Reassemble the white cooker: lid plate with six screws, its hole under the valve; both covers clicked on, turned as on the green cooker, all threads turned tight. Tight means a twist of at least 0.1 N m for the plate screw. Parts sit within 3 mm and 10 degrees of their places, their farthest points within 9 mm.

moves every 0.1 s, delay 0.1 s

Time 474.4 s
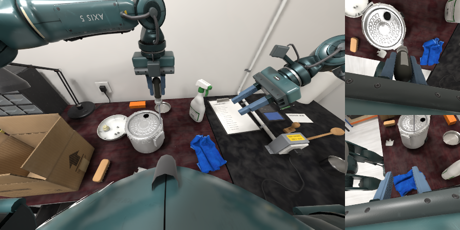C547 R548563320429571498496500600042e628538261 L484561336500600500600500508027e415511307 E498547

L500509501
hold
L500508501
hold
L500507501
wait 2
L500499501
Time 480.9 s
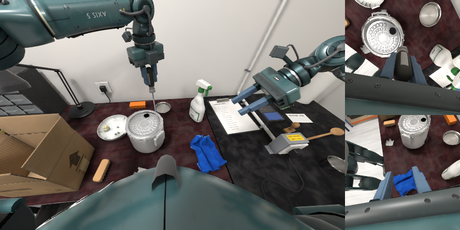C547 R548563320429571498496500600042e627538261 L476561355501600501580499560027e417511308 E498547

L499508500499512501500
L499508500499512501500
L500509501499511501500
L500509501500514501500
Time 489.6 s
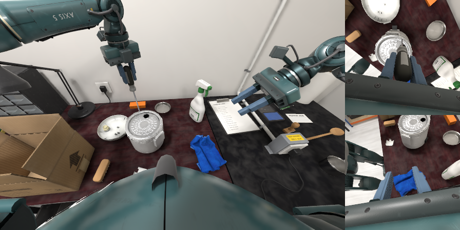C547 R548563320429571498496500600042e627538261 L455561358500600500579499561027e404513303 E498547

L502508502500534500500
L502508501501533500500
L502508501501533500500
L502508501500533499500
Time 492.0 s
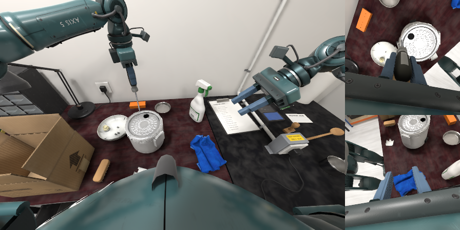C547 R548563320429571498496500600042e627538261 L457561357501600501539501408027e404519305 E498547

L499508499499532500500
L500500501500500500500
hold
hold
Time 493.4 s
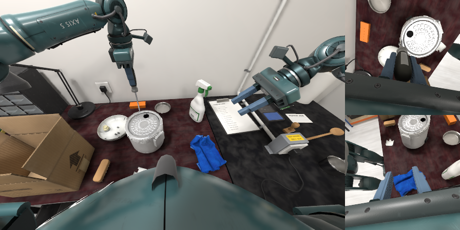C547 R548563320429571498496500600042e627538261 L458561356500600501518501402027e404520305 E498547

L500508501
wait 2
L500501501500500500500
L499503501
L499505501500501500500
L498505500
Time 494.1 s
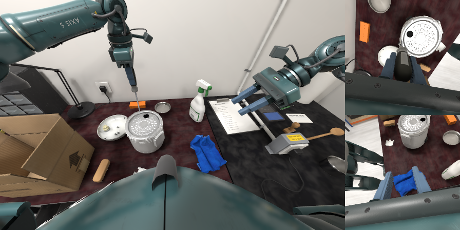C547 R548563320429571498496500600042e627538261 L458561356501600501518501402027e404519305 E498547

L496505500
L495505500
L494505500
hold
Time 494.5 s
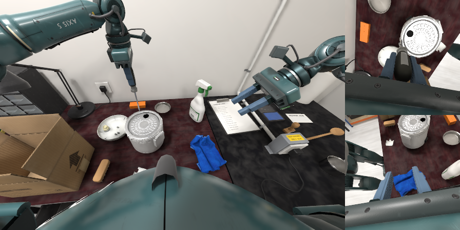C547 R548563320429571498496500600042e627538261 L457561356502600501517501402027e403520304 E498547

hold
L498502500
L498499500499497501500
L499498500500478501500
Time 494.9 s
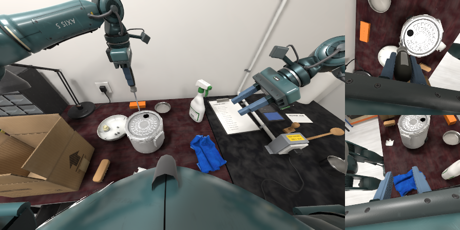C547 R548563320429571498496500600042e627538261 L456561356502600501518501402027e402520304 E498547

L500498500500457501500
L500498500500447500500
L500498500500445499500
L500498500500445499500
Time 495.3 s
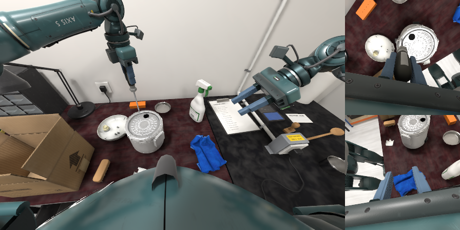C547 R548563320429571498496500600042e627538260 L456561356500600501572500431027e403519304 E498547

L500499500500445499500e501491498
L500499500500446499500
L500498500500446499500
L500498500500446500500
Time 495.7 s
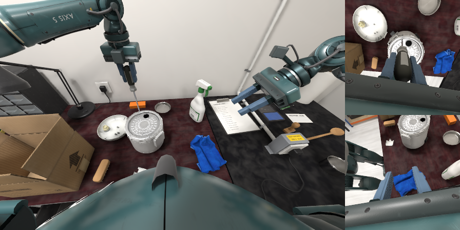C547 R548563320429571498496500600042e627538261 L456560356501600501600499506027e403516303 E498547

L500499500500446500500
L500499500500444499500
L500498500501444499500
L500498500500445499500
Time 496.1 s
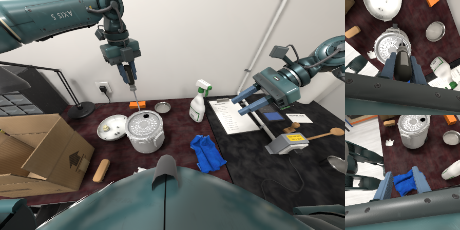C547 R548563320429571498496500600042e627538260 L456560356501600501563499578027e403514302 E498547

L500499500500446499500
L500499500500445499500e502491498
L499499498500449500500
L493498490500468500500
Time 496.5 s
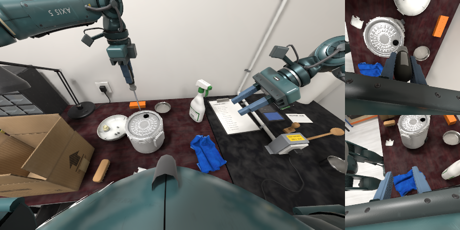C547 R548563320429571498496500600042e628538260 L456559356501600501487499599027e403511302 E498547

L486498481500489500500
L483498477499498500500
L483498476
L483498476
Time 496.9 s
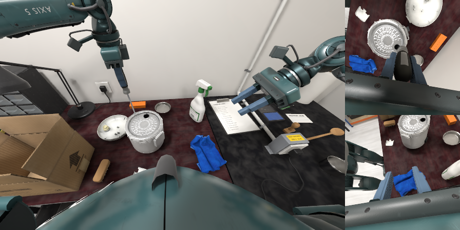C547 R548563320429571498496500600042e628538261 L450559348500600501468500595027e397510297 E498547

L484499478
L490499486
hold
L500500500
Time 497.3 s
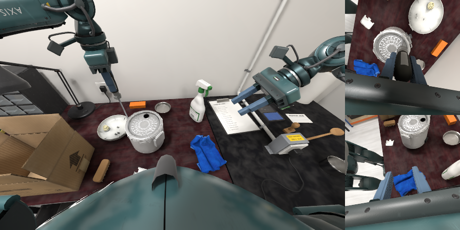C547 R548563320429571498496500600042e628538261 L444558341500600500469500595027e389510291 E498547

hold
L499501500
L496503498
L494505497
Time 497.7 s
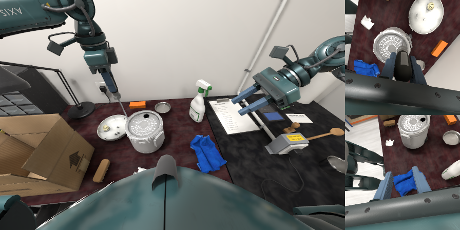C547 R548563320429571498496500600042e628538260 L444558341500600500469500595027e389510291 E498547

L495504498
hold
hold
hold
L500501500
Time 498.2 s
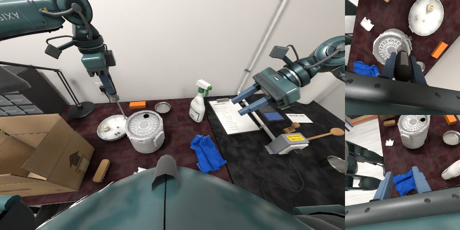C547 R548563320429571498496500600042e627538260 L442560340500600500469500595027e387511290 E498547

L500503500
L500504500
L500504500
L500504500
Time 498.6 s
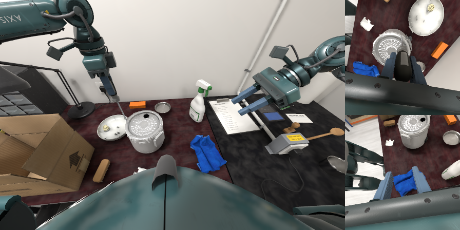C547 R548563320429571498496500600042e628538260 L442561340500600500469500595027e387511290 E498547

L500504500
L500500500
hold
hold
hold
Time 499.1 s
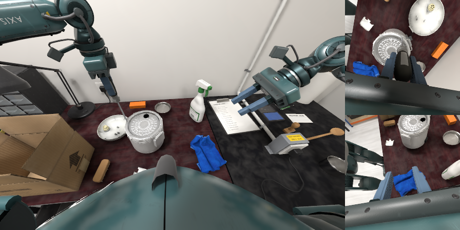C547 R548563320429571498496500600042e628538260 L443561340500600500468500595027e387512290 E498547

hold
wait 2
L500502501500511500500
L500504501499524501500
L500506502499531501500
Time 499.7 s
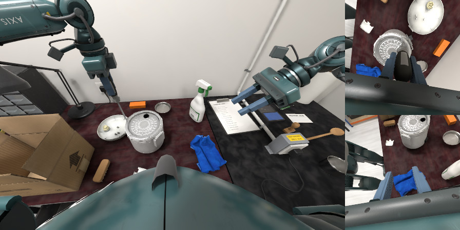C547 R548563320429571498496500600042e627538261 L443562340500600500479500598027e387512290 E498547

L499507501500532500500
L499507501500526500500
L499508501500517500500
L499508502499512500500
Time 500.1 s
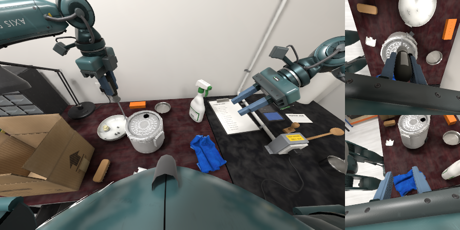C547 R548563320429571498496500600042e627538261 L443562341500600500520500598027e387514291 E498547

L499508501499511500500
L500507501500511500500
L500507501500512500500
L500508502500519500500
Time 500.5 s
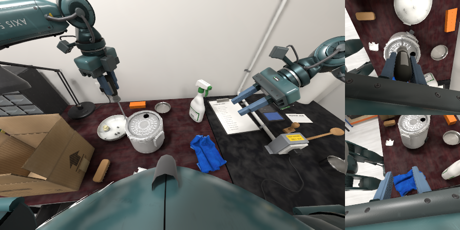C547 R548563320429571498496500600042e627538261 L443561341500600500535500594027e387514291 E498547

L500508502500526500500
L500507502500524500500
L500507501500517500500
L499508501500513500500
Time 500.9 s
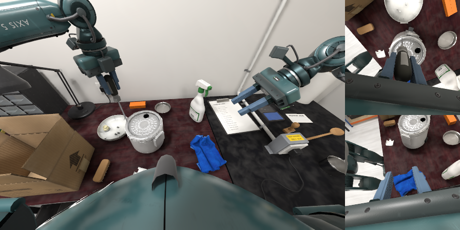C547 R548563320429571498496500600042e627538261 L443561341500600500563500577027e387516292 E498547

L499508501500511500500
L499507501500511500500
L500507502500512500500
L500508502500518500500
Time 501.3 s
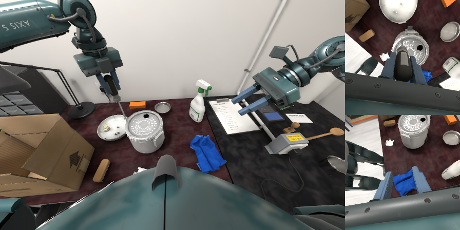C547 R548563320429571498496500600042e627538261 L443561341500600500575500566027e387516292 E498547

L500508502500526500500
L500507501500524500500
L500508501500518500500
L499501501500494500500
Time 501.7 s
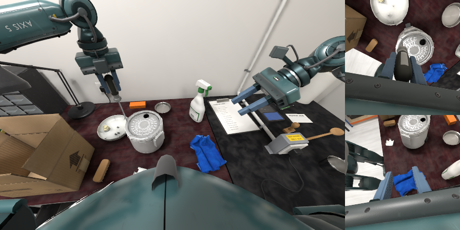C547 R548563320429571498496500600042e627538261 L443561342500600499592500539027e388517293 E498547

L499501501500487500500
hold
hold
hold
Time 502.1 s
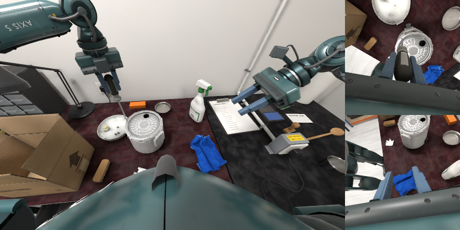C547 R548563320429571498496500600042e627538261 L443561341500600499588500547027e388517293 E498547

hold
L500502500
L500505500
L500507500
L499508501
hold
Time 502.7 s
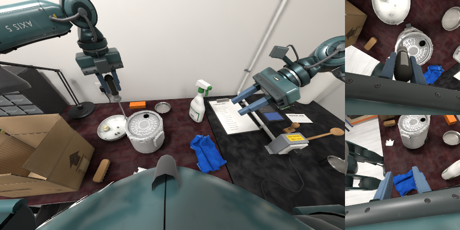C547 R548563320429571498496500600042e627538261 L443562342500600499588500548027e388517293 E498547

hold
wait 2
L500507501
hold
hold
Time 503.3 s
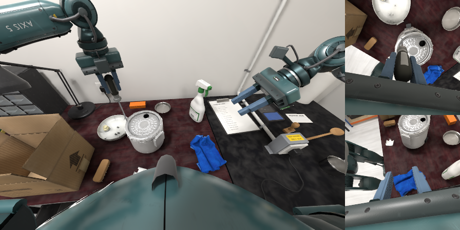C547 R548563320429571498496500600042e627538261 L443561342500600499588501548027e388517293 E498547

L499502501
L499504500
L500504499
L501505498
L501505498
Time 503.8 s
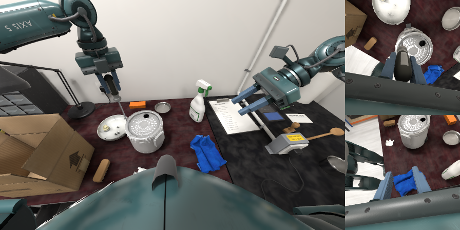C547 R548563320429571498496500600042e627538261 L443561341500600499588500548027e388517293 E498547

L501505498
L501505498
L501504498
L500501499
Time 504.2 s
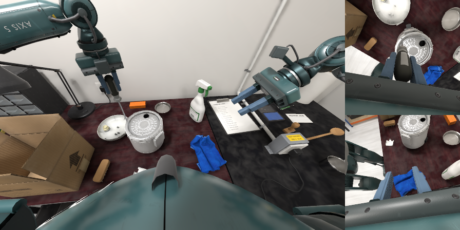C547 R548563320429571498496500600042e627538261 L444561341499600501588501548027e387517293 E498547

L500498499498497499500
L500497499499479499500
L501497499500460500500
L500498500500450500500
